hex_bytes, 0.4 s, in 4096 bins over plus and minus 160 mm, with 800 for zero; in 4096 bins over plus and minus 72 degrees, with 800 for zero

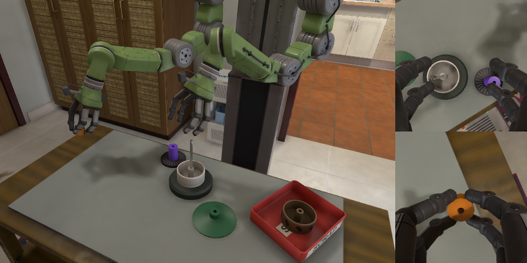R -386 484 763, -36 88 -30, -70 -4 71, 9, tips 19 -13 145, 18 12 146, -18 13 145, -18 -14 145. L -33 402 677, -42 86 -28, -55 0 83, 71, tips 19 43 147, 18 -45 147, -18 -44 147, -18 44 146. Base. Camera 1467, 1 54 84, 100 -2 0

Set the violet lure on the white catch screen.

800800800800800800FFF80080080080080080080080080080080080071CBAD9B17868668C196E7FF7A18018008648018008648018007A3801800800800
